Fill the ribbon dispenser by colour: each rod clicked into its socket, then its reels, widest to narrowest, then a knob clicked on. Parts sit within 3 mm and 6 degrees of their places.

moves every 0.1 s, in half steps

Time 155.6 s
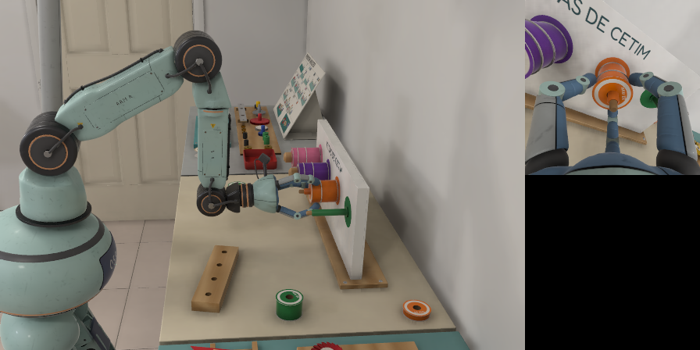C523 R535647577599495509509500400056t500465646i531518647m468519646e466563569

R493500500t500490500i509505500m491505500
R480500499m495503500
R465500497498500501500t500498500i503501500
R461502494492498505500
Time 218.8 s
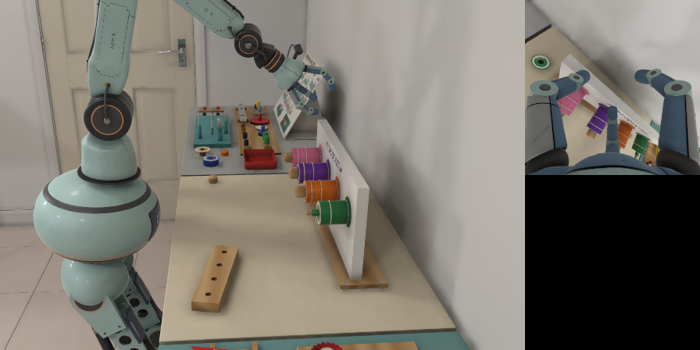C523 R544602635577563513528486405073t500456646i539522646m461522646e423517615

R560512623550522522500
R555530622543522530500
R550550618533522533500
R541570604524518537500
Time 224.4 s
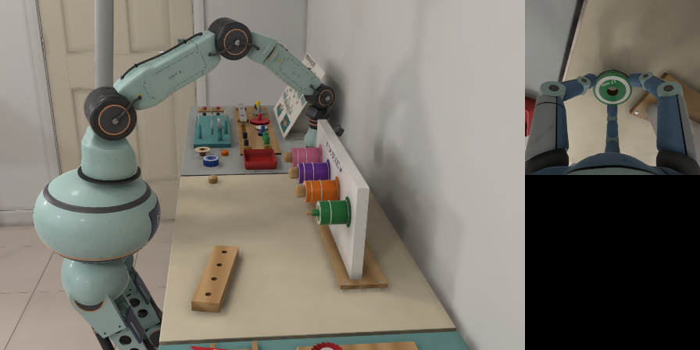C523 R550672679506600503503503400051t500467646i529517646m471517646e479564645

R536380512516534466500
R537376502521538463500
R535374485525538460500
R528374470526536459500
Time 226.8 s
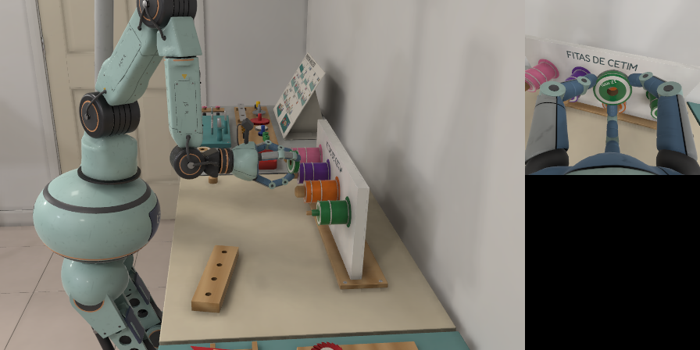C523 R520629573596509527522536409051t500467646i529517646m471517646e451538572

R486568385461518480500
R486570393460520483500
R494562413465516487500
R507548441474512493500
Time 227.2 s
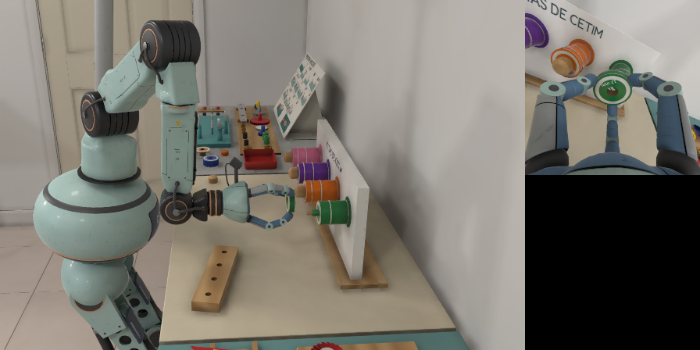C523 R517643549599501514513507401051t500467646i529517646m471517646e454557553

R516528469486508497500
R520512490494504499500
R516502499
hold
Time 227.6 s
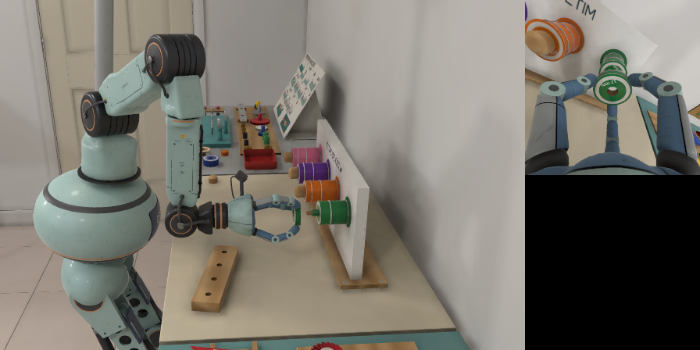C523 R521647545600500510510500400051t500467646i529517646m471517646e457561551

hold
hold
hold
R512500500
R522500500
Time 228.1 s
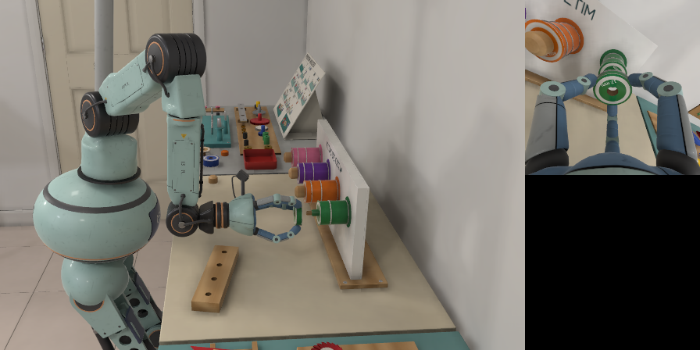C523 R522647545600500510510500400051t500467646i529517646m471517646e457561552

R527500502
R530500502
R532502501i487491496
R529500500
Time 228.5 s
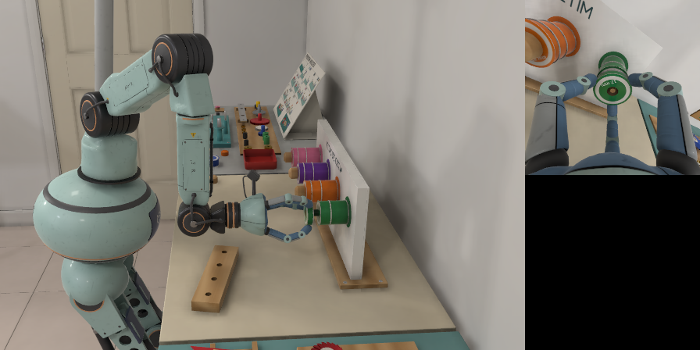C523 R529647545600500510510500400051t500467646i529517646m471517646e461562554

R523500502
R517500501
hold
hold
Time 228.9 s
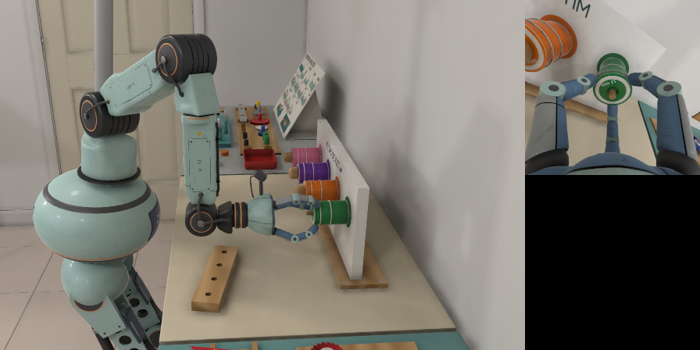C523 R532647546600500510510500400051t500466646i530516646m471517646e462562556

R506500501
hold
Rt500508498i489494497m511494497
R503500501t500503499i496498499m504498499
R501500502t500499500i501500500m499500500
Rt500497500i503501500m497502500
R500500500t500495500i504502500m496502500
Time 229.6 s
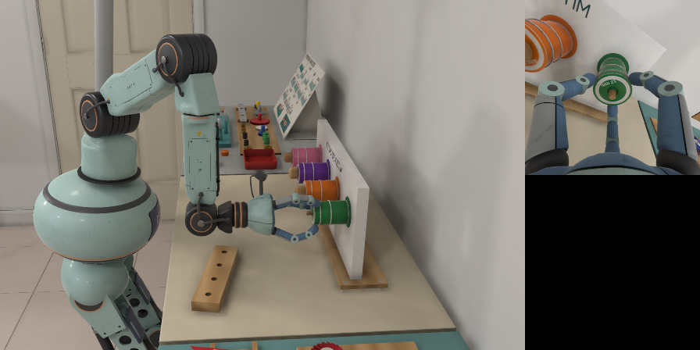C523 R532647546600500510510500400055t500465646i532517646m469518646e462562556

Rt500492500i507505500m493504500
R494500499t500494500i505504500
R478500500
R461500499501500502500m499501500
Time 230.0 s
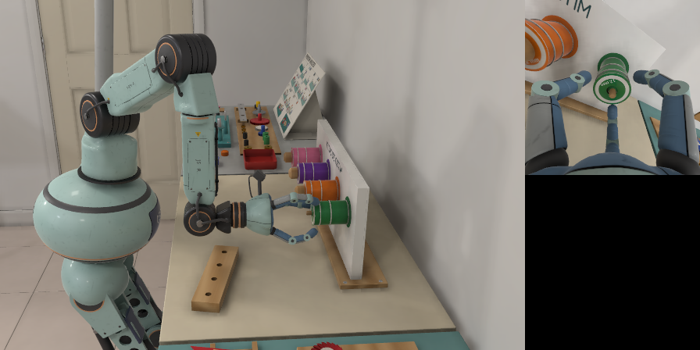C523 R530647546600500510510500400069t500457646i537521646m463521646e461562555

R453502501509500506500
R452506514519500514500
R456514543529498531500
R460524571535496547500
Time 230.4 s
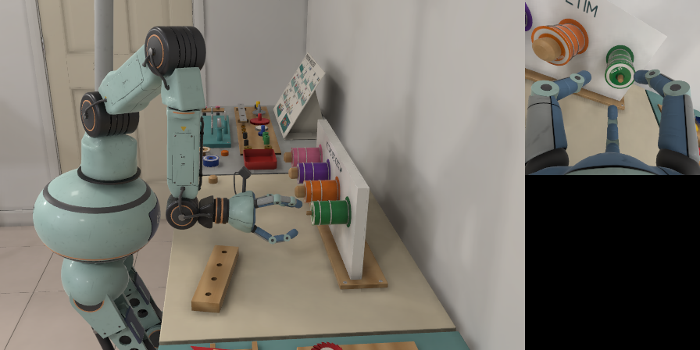C523 R520649550599511511509514401070t500457646i537521646m463522646e456556555

R466534598531494556500
R473540613522492560500
R476544618508488561500
R475544621498484560500
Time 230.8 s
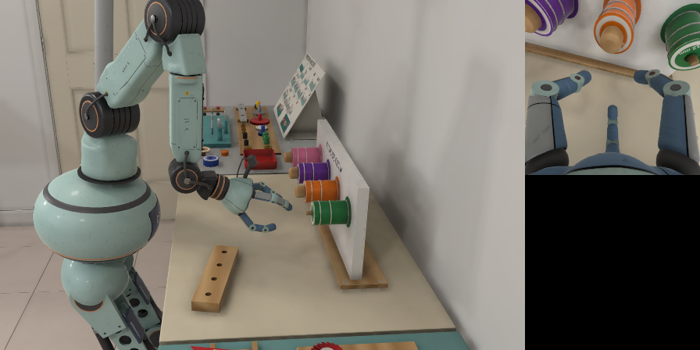C523 R513658573584550520503532405070t500457646i537521646m463522646e455542572

R472540623487482558500
R470534624479480556500
R468524628472478553500
R466516629469476548500
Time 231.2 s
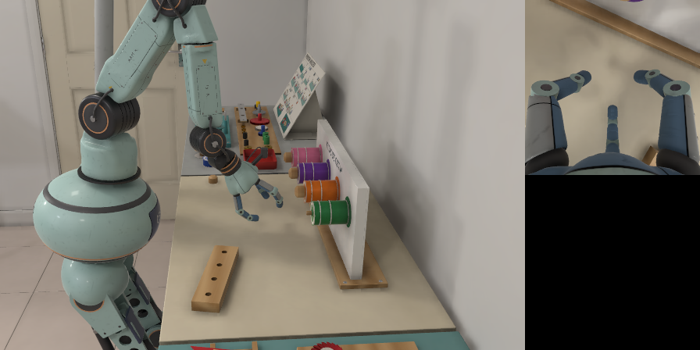C523 R505667600554582520506520402070t500457646i537521646m463522646e454531597

R465504630469476541500
R463494628472480534500
R458488627478484528500
R452486628483488525500
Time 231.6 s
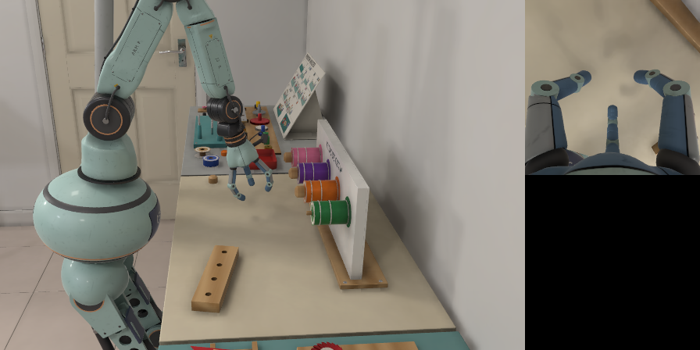C523 R496666628529596507517502401070t500457646i537521646m463522646e447526618

R445488626488492522500
R437490624492496522500
R429490619497502521500
R426490614499506520500
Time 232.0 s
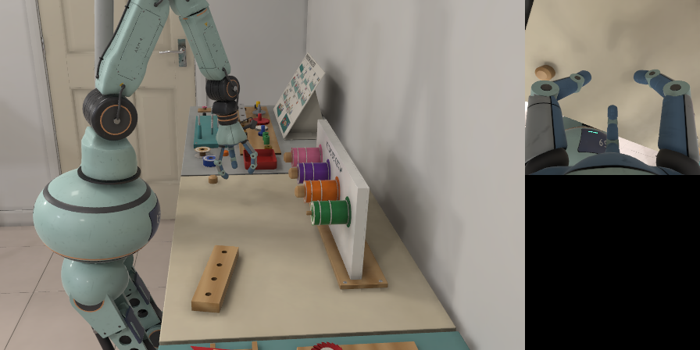C523 R483663654514599500519497402070t500457646i537521646m463522646e440524630

R428494606500510519500
R432500594502512518500
R447512570504512514500
R466520543504510509500
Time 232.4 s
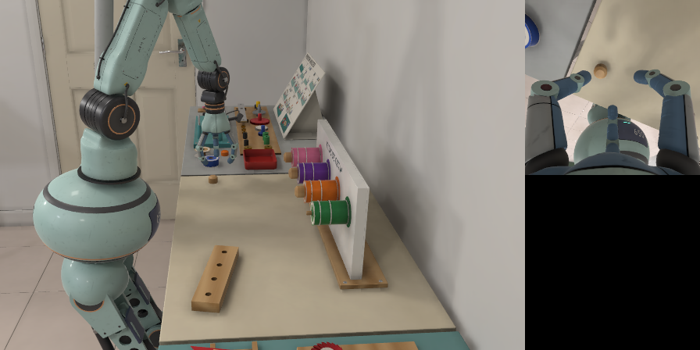C523 R467662674502600499512499401070t500457646i537521646m463522646e438526639

R484524520503506505500
R496522505
R502514499
R502506499
